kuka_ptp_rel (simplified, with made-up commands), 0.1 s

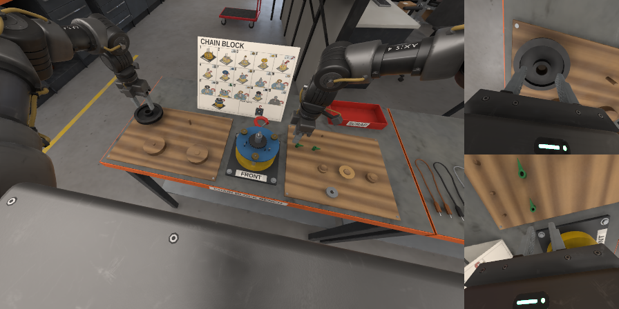R joints 105 15 -123 94 -60 12 81, 546 -154 81, 0 0 -100, -100 4 0, 28. L joints 100 41 -128 59 -67 22 -72, 599 507 75, 0 0 -100, -3 -100 0, 58. Torso joints 796. Base. Camera 117 13 588, 51 10 -86, 19 -98 0

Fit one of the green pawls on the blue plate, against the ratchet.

R: PTP_REL {A1 -0.78, A2 0.40, A3 -0.53, A4 -0.94, A5 0.47, A6 -0.31, A7 -1.20}
L: PTP_REL {A1 -0.03, A2 0.03, A3 -0.02, A4 -0.05, A5 0.04, A6 0.04, A7 -0.07}
